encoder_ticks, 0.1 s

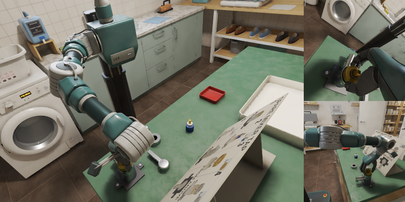R joints 95 23 -114 42 -63 115 12, 586 -240 89, -1 0 -100, -100 -10 1, 40, tips 17 18 124, 24 73 126, 6 74 126, -9 41 58, -21 40 53. Torso joints 686. Camera 955 -288 602, -70 36 -62, 53 84 -12
3123,2310,749,2528,1328,3359,2181,40,17,18,124,24,73,126,6,74,126,-9,41,58,-21,40,53,686

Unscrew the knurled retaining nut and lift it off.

3176,2319,691,2682,1213,3314,1964,25,15,37,120,23,63,124,6,63,123,-10,42,57,-21,41,52,685
